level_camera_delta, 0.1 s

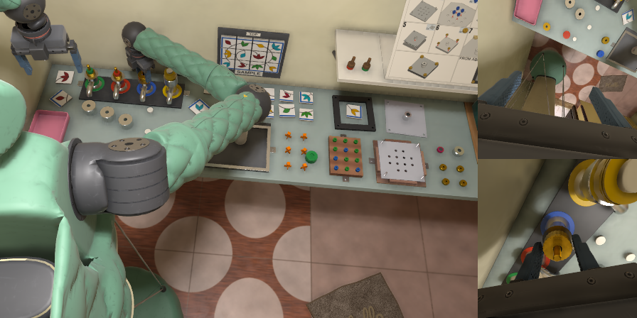R -286 1307 1067, 0 100 0, 68 0 -73, 47. L -407 853 707, 0 100 0, 99 0 11, 110. Camera 2200, 5 88 48, 100 -6 0

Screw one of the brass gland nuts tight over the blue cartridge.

R500500500500499500485 L500500500
